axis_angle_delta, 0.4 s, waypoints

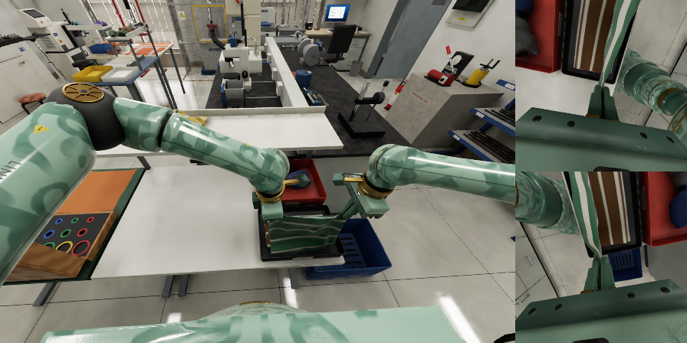R 348 -282 223, -1 11 -99, 100 0 -1, 2. L 349 -59 224, 0 -10 -99, -100 0 0, 2. Base. Head -3 48. Camera 112 -4 686, 67 -3 -74, -5 -100 0

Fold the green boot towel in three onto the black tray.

right position: 1.7 0.0 0.0; rotation: -0.03 -1.00 0.00 0.5; gripper: 0.0
left position: 1.7 0.1 0.0; rotation: -0.23 -0.97 0.03 0.1; gripper: 0.0
base: 0.0 0.0 0.0
head: -0.1 0.1
